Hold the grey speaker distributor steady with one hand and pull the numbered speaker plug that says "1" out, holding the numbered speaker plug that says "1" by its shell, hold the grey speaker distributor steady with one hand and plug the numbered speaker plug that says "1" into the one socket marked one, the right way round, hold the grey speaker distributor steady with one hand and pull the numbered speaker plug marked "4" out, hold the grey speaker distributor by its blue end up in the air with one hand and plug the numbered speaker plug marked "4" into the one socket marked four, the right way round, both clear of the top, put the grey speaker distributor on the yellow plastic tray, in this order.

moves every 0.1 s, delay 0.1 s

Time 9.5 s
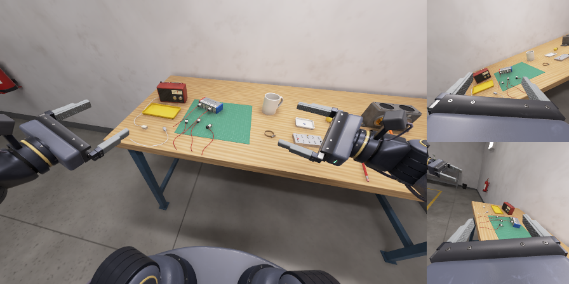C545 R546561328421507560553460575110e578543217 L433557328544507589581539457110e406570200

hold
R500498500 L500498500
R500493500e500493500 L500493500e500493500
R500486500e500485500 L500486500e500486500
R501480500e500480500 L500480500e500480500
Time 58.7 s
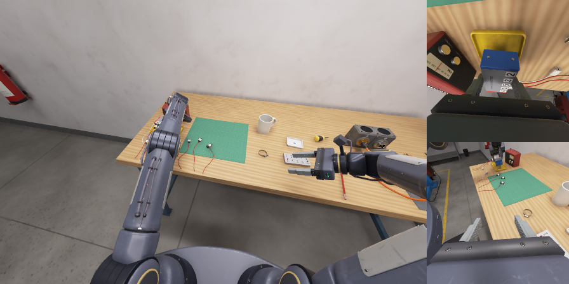C545 R572619340427553543551500586075e584541260 L430643431452581532460512409060e459589334

hold
hold
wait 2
L500503498500500500509
L500508499
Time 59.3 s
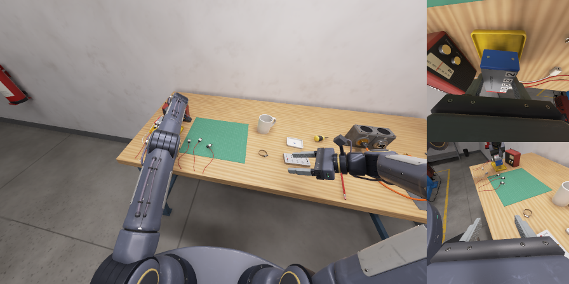C545 R572619340427553543551500586075e584541260 L429643432452581532460512409060e459590334

L499513499
L499515499
L499513499501500501500
L500511500
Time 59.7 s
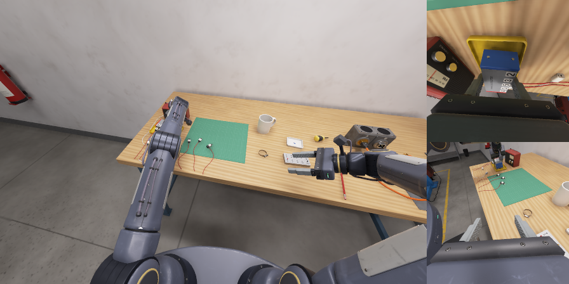C545 R572619340427553543551500586075e584541260 L429649432452581532460512409060e459591335

L501508501
L501506501500499499512
hold
L500503500500500499500
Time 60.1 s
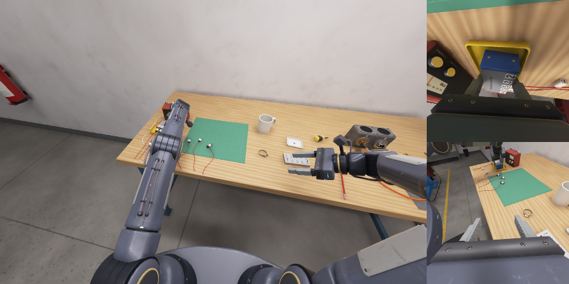C545 R572619340427553543551500586075e584541260 L430652433451581532461512409062e459594336

L499502499
hold
hold
hold
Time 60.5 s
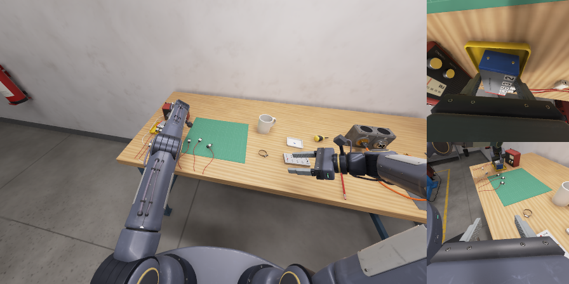C545 R572619340427553543551500586075e584541260 L430653433451581532460512409072e459595336

hold
L502495497
L506489495
L510481491
L511475487
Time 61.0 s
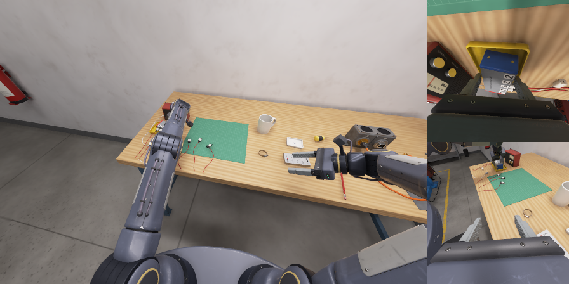C545 R572619340427553543551500586075e584541260 L431651432451581532460513409072e460593335

L511470481
L508468476
L505469474
L503471474
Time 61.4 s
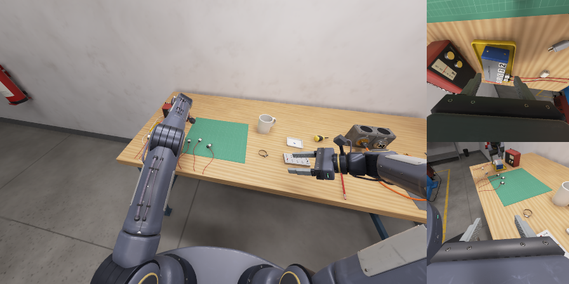C545 R572619340427553543551500586075e584541260 L435640425451581533460513409072e465578328

L501479480
L500486486
L499494494
hold
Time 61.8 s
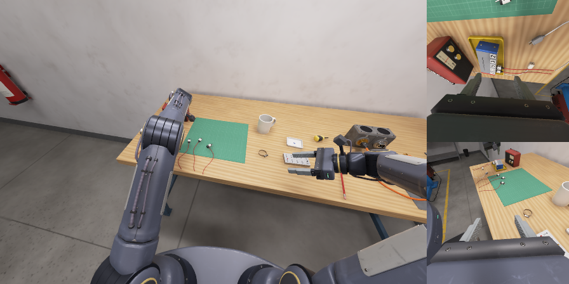C545 R572619340427553543551500586075e584541260 L436631417451581533460513409072e466567321

L499500499
hold
hold
hold
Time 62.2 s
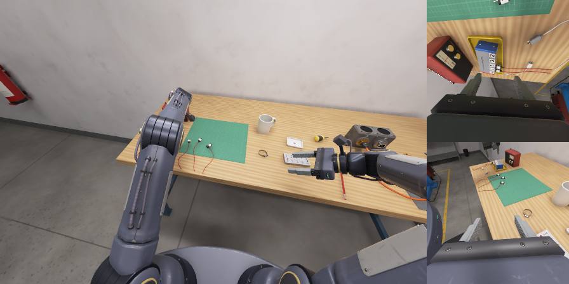C545 R572619340427553543551500586075e584541260 L436630417451581532460513409072e466566321

hold
hold
hold
hold
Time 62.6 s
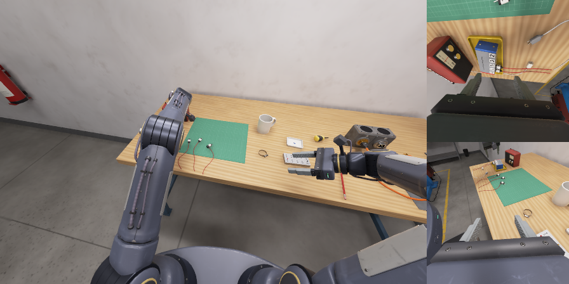C545 R572619340427553543551500586075e584541260 L436630417451581532460512409072e466566321

hold
hold
hold
hold
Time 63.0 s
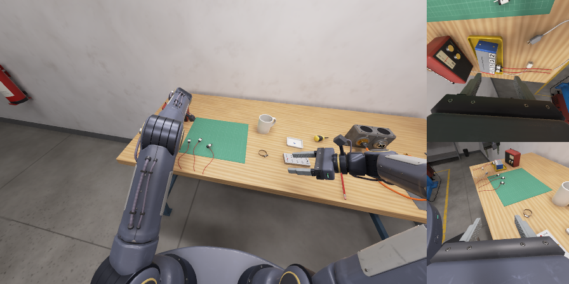C545 R572619340427553543551500586075e584541260 L436630417451581532460512409072e466566321

done
